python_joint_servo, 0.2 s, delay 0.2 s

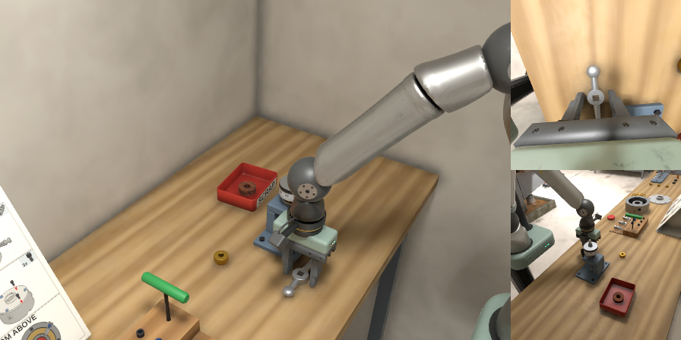R joints -8 21 10 118 -5 41 -68, 457 125 17, 0 0 -100, 100 0 0, 47. Torso joints 453. Camera 146 790 747, 44 -70 -56, -84 -55 2
arm.servo_j([-0.148, 0.363, 0.168, 2.062, -0.095, 0.720, -1.192])
arm.gripper.move(0.047)
torso.move(0.453)

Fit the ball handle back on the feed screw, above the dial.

arm.gripper.move(0.020)
